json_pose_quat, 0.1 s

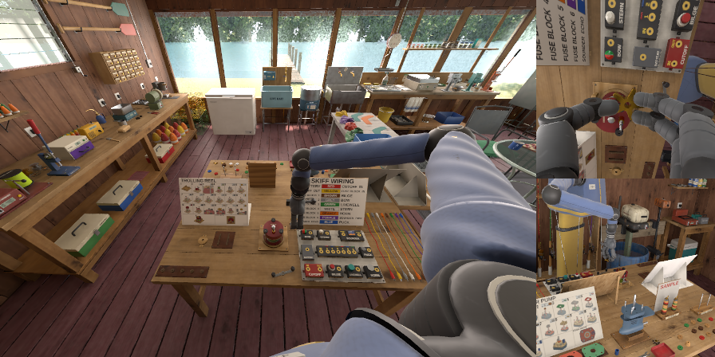R 605 -366 198, 0 1 -100, -93 37 0, 19, tips 0 -21 159, 15 21 160, -15 21 160. Base. Camera 136 -41 934, 72 -28 -63, -37 -93 0
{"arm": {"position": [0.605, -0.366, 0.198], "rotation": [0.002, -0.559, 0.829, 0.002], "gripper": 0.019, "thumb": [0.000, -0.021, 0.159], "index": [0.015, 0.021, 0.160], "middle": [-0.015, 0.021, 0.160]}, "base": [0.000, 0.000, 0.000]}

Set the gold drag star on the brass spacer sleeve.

{"arm": {"position": [0.632, -0.307, 0.197], "rotation": [0.001, -0.554, 0.832, 0.002], "gripper": 0.005, "thumb": [0.000, -0.006, 0.149], "index": [0.015, 0.008, 0.153], "middle": [-0.015, 0.007, 0.154]}}
